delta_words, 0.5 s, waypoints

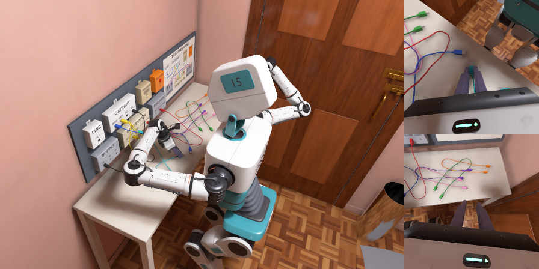R 291 887 1420, -38 87 32, 65 1 76, 31. L -53 1079 1063, 43 89 18, 38 0 -92, 14. Base. Camera 1117, 4 66 75, 100 -6 0

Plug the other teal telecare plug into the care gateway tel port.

R right 0 L right 40 up 40 near 20 ccw 15 close 14 B500500500
